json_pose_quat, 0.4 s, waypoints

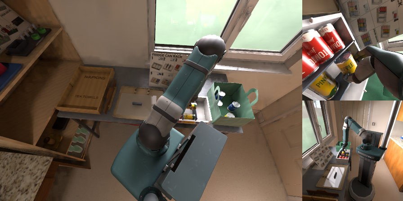R 37 -446 904, -41 -1 -91, 53 -82 -23, 47, tips 17 16 124, 22 78 126, 5 78 125. Base. Head -52 58. Camera -18 119 1742, 32 -42 -85, -79 -61 0
{"arm": {"position": [0.037, -0.446, 0.904], "rotation": [0.060, -0.931, -0.297, 0.203], "gripper": 0.047, "thumb": [0.017, 0.016, 0.124], "index": [0.022, 0.078, 0.126], "middle": [0.005, 0.078, 0.125]}, "base": [0.000, 0.000, 0.000], "head": [-0.910, 1.014]}

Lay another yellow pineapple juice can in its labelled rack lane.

{"arm": {"position": [0.038, -0.443, 0.864], "rotation": [-0.014, -0.934, -0.279, 0.223], "gripper": 0.032, "thumb": [0.019, 0.049, 0.115], "index": [0.020, 0.056, 0.121], "middle": [0.005, 0.067, 0.122]}}
